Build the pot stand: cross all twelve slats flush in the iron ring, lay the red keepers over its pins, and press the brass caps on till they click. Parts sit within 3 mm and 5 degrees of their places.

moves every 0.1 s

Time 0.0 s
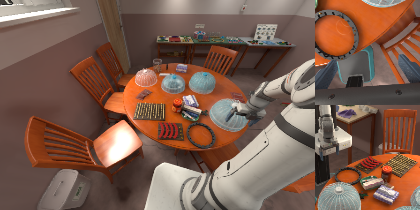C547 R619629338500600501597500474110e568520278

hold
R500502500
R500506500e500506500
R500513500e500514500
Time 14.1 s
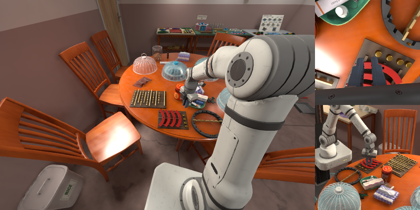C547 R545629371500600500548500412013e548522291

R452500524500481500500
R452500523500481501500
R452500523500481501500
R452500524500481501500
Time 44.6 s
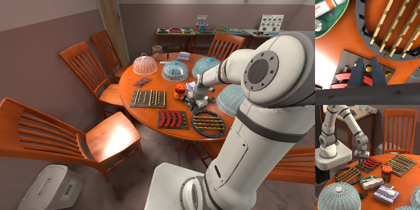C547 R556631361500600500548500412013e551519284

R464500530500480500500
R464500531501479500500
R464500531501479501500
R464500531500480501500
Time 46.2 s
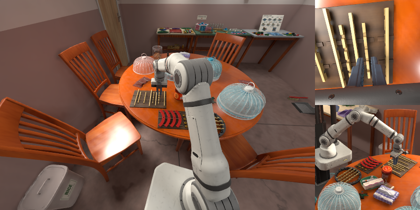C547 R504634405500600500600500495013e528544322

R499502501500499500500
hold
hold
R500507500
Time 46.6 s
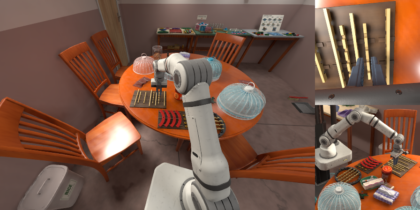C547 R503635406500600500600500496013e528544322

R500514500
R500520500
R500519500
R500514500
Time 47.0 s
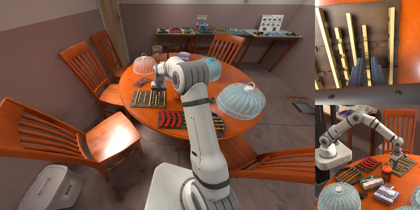C547 R503643406500600500600500496013e528546324

R500508500
hold
R500501500
R500500500500500500487
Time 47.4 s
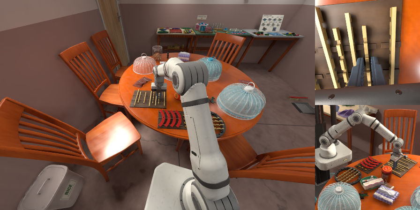C547 R503644406500600500600500496013e527547325

hold
hold
hold
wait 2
R500491499
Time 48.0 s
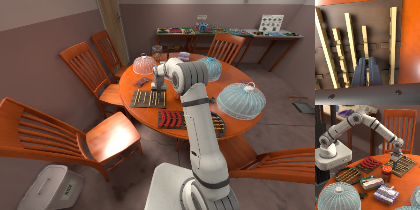C547 R503644406500600500600500496005e527547325

R501483497500502500500
R509476489500507499500
R518477479500513498500
R525483472500517498500
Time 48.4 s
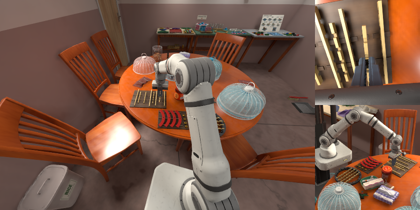C547 R506637403501600500599499489005e530541319

R526491469499518498500
R527497469498519498500
R527499469499519497500
R527500469499519497500
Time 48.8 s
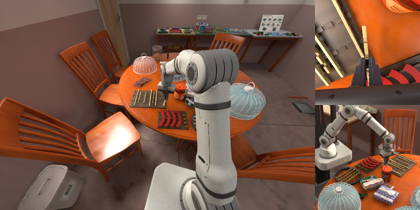C547 R518634389504600499592496461005e535532309

R528500470499519498500
R530499471498519498500
R531499473498518498500
R532499476498518498500
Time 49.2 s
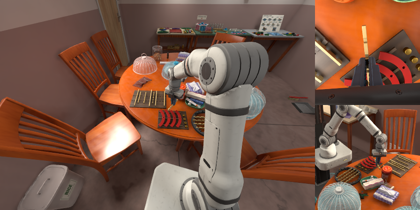C547 R530634377506600496578493438005e540527302

R534500479498519498500
R536500482498519498500
R537500484498519498500
R538499487498519498500
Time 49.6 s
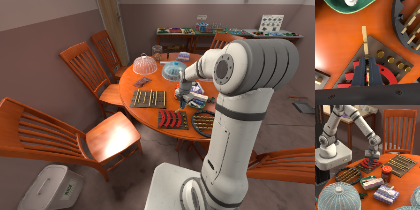C547 R545634369506599492558490419005e546524297

R539500490497519499500
R539500493497518499500
R540500496498518499500
R539499497498519498500
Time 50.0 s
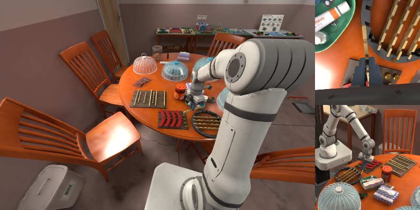C547 R562634366504599487534486407005e552524297

R540500498498519499500
R539501497497519499500
R539501498497518499500
R534507498498516499500
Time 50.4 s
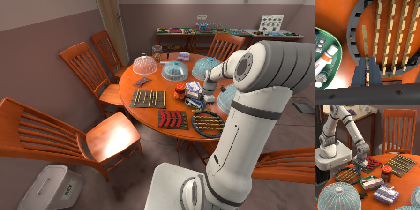C547 R576634366501598483511483402005e559527300

R527514499499513500500
R515516499499508500500
R506514500
R500508500
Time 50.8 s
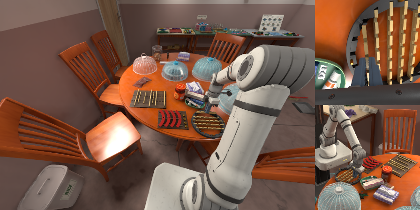C547 R585640365499598481495481402005e564529304

R500503499
hold
hold
R500502500
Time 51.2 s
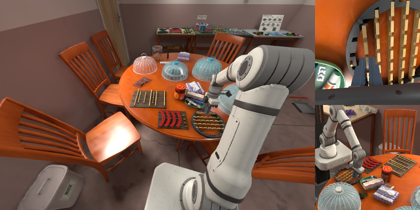C547 R585641365499598481495481402005e564530304

R500504501
R500504501
R500502502
R500502502
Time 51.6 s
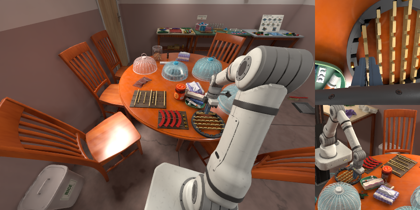C547 R585642366499598481495481402005e564530305

R500502503501500500500
R500503501505500500500
R500503500510500499500
R500505500512500499500
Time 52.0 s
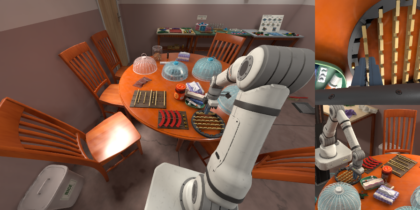C547 R585643366499599487495487401005e564529303

R500505500511500499500
R500505500509500500500
R500504500506500500500
hold
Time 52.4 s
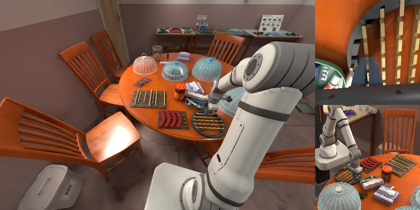C547 R586645366500600500495500400005e563526299

hold
R500500500500500500510
R500499500500500500508
hold
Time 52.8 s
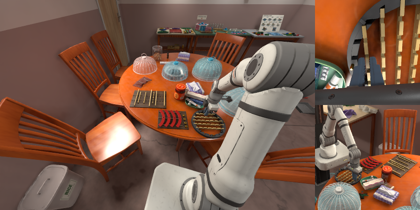C547 R586645366500600501495501400012e563526298

R499498500
R499490500
R498480501500499500500
R488471505500494500500
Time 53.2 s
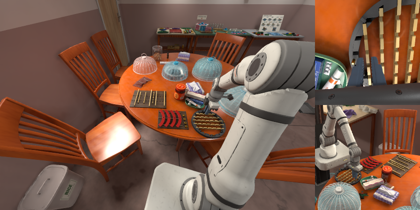C547 R585641366500600501496501400013e562525296

R476468511500488500500
R466477515500484500500
R461488517500481500500
R458497518500480500500
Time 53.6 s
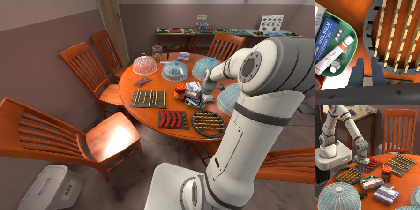C547 R570631372500600501521501402013e556523294

R458499519500480500500
R459499518500480501500
R459500519500479501500
R458500518500479500500
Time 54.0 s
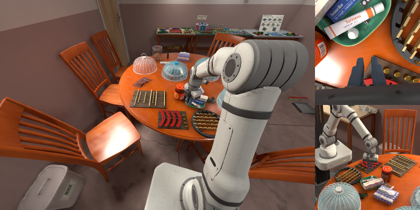C547 R553631380500600500548500412013e551525299

R458500519500480500500
R459500518500480501500
R459500518500480501500
R459500518500480500500
